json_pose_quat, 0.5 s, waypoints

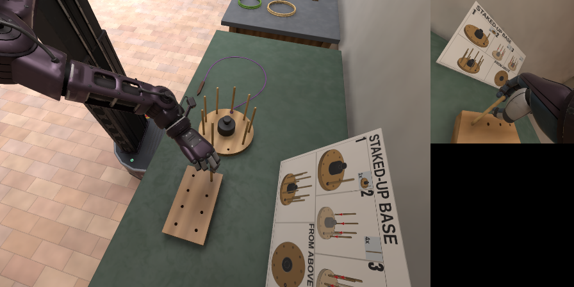R 484 -482 144, 26 -19 -95, 75 -58 33, 19, tips 13 24 104, 20 55 105, 5 55 105, -8 34 55, -18 33 50. Base. Camera 518 -707 628, -5 51 -86, 99 11 1
{"arm": {"position": [0.484, -0.482, 0.144], "rotation": [0.147, 0.886, 0.433, 0.076], "gripper": 0.019, "thumb": [0.013, 0.024, 0.104], "index": [0.020, 0.055, 0.105], "middle": [0.005, 0.055, 0.105], "ring": [-0.008, 0.034, 0.055], "little": [-0.018, 0.033, 0.050]}, "base": [0.000, 0.000, 0.000]}

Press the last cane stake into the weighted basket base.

{"arm": {"position": [0.484, -0.482, 0.143], "gripper": 0.010, "thumb": [0.013, 0.028, 0.104], "index": [0.020, 0.051, 0.105], "middle": [0.005, 0.050, 0.105], "ring": [-0.008, 0.034, 0.056]}}
